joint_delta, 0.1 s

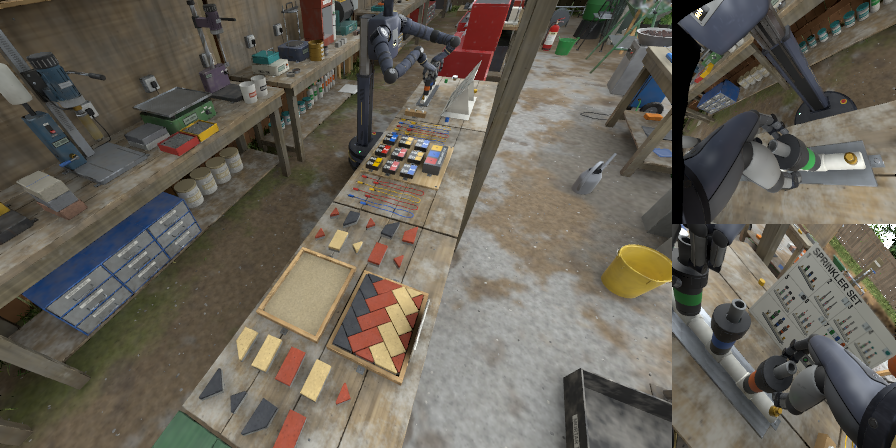R joints 46 46 -59 133 35 -84 52, 443 -122 157, 1 0 -100, 94 33 1, 41, tips 10 19 124, 24 78 125, 5 73 124, -10 43 56, -22 42 51. L joints 67 30 -71 88 107 -103 -96, 440 107 158, 0 0 -100, 92 39 0, 60, tips 15 -10 124, 24 -84 125, 6 -84 125, -10 -40 66, -22 -39 59. Torso joints 732. Base. Camera 864 -2421 959, -34 60 -72, 89 45 -5

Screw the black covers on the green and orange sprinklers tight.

R502488495501495490507485t503504500i499497499m501500500r500500500l501500500 L508503507506509492508501t500500500i500500500m500500500r500500500l500499499 B500500500
